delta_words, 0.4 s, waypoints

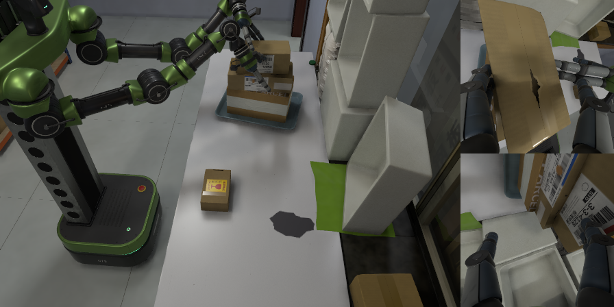R 132 803 1198, 59 74 31, -12 -30 95, 126, tips 0 -75 146, 12 76 146, -12 78 145. L 105 754 1334, 50 72 -49, -34 -36 -87, 126, tips 0 75 145, 12 -76 146, -12 -75 146. Camera 1845, -1 73 69, 100 1 0

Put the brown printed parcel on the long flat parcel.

R left 3 down 3 away 4 tipaway 0i500517491m500519489 L right 1 down 1 near 3 tipnear 2 cw 2 close 21i500528507m500529507
